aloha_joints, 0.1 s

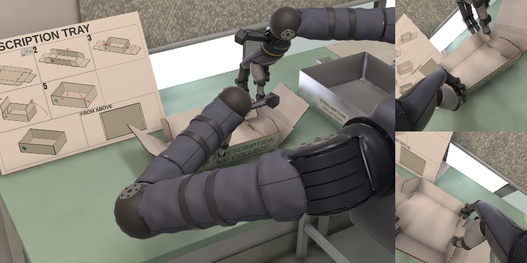R joints 86 24 -85 86 65 -77 72, 609 -43 107, -19 16 -97, 97 -9 -21, 51, tips 15 14 125, 23 80 125, 6 80 125, -10 40 66, -22 39 60. L joints 57 38 -66 114 35 -82 60, 533 108 42, 1 0 -100, -99 13 -1, 0, tips 16 -38 123, 24 -52 125, 6 -52 125, -10 -43 56, -22 -42 51. Torso joints 680. Base. Camera -473 782 882, 72 -44 -54, -53 -84 -1
[0.994, 0.668, -1.156, 1.997, 0.609, -1.437, 1.041, 0.00, 0.016, -0.038, 0.123, 0.024, -0.052, 0.125, 0.006, -0.052, 0.125, -0.010, -0.043, 0.056, -0.022, -0.042, 0.051, 1.497, 0.420, -1.481, 1.502, 1.134, -1.350, 1.259, 0.54, 0.015, 0.014, 0.125, 0.023, 0.080, 0.125, 0.006, 0.080, 0.125, -0.010, 0.040, 0.066, -0.022, 0.039, 0.060, 0.680, 0.000, 0.000, 0.000]

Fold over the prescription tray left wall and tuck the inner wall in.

[0.992, 0.667, -1.159, 1.988, 0.615, -1.434, 1.035, 0.00, 0.017, -0.057, 0.116, 0.021, -0.043, 0.121, 0.005, -0.047, 0.123, -0.010, -0.043, 0.055, -0.021, -0.041, 0.051, 1.497, 0.419, -1.482, 1.500, 1.132, -1.349, 1.259, 0.57, 0.015, 0.010, 0.125, 0.023, 0.085, 0.125, 0.006, 0.082, 0.125, -0.010, 0.040, 0.066, -0.021, 0.039, 0.059, 0.679, 0.000, 0.000, 0.000]
